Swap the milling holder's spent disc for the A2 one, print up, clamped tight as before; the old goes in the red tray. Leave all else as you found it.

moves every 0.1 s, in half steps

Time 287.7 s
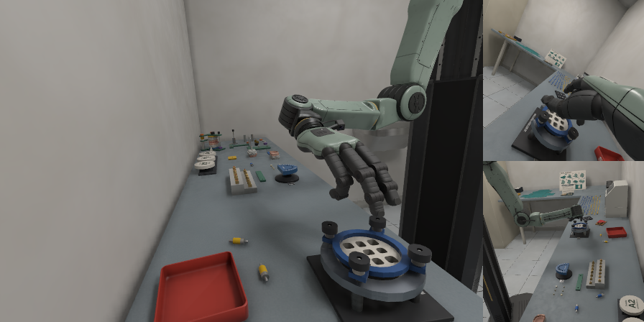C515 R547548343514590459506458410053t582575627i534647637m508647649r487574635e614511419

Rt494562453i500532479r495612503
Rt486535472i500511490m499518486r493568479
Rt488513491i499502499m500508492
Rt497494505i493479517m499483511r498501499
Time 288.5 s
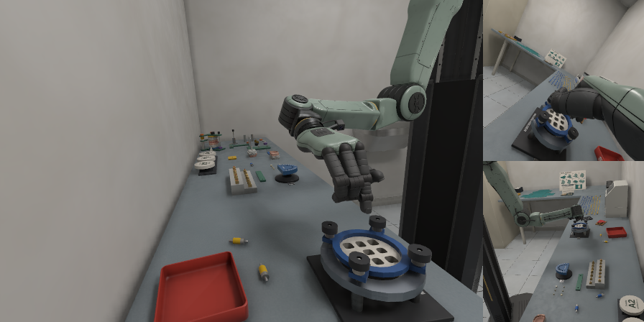C515 R547548343514590459507458410000t548577605i522572652m507557610r485555611e614511419

Ri502478496m502490473r503480455
Rt488486495m500497491
Rt494497496i501494498m500500493r500499494
R500506500t497498498i500497499
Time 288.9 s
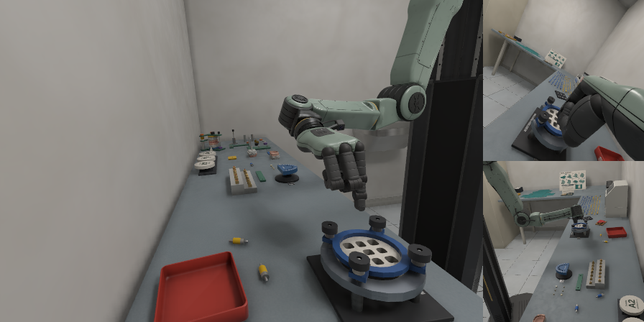C515 R547548343514590459507458410000t529554599i523559649m508552591r486548581e614511419

R500522500t498499498i500498499
R500534500t498499498
R500536500
R508528491i500498500
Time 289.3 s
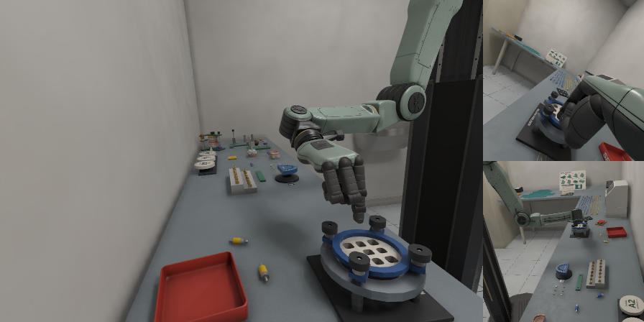C515 R547555343514590459507458410000t527553597i523558649m508553590r486548580e614511419

R520512468i500497499
R537502463i500498500
R547500483i500501501
R548500513i500499500
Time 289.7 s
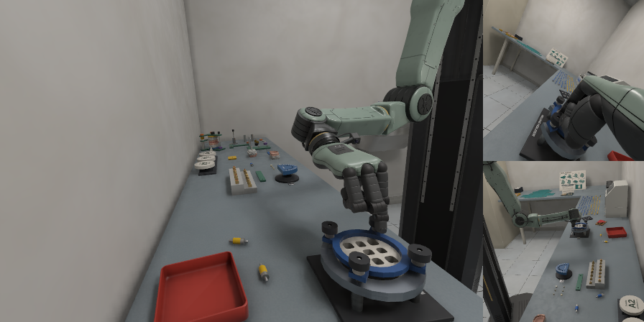C515 R555556337514590459507458409000t527553597i522562650m508553590r486548580e619512418

R540500543i500497499
R519500556i501495499
R486500549
R458498522i501493498
